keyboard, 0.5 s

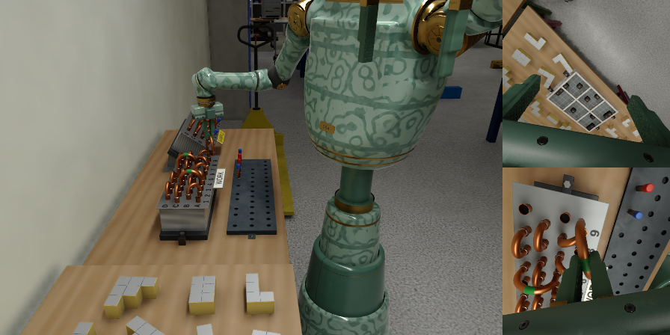R -170 515 1366, 1 100 0, 91 -1 42, 11. L 194 91 507, 0 100 0, 54 0 -84, 110. Base. Camera 727, -1 43 90, 100 2 0

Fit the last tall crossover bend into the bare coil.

R> a21 f13 s2 q4 x11
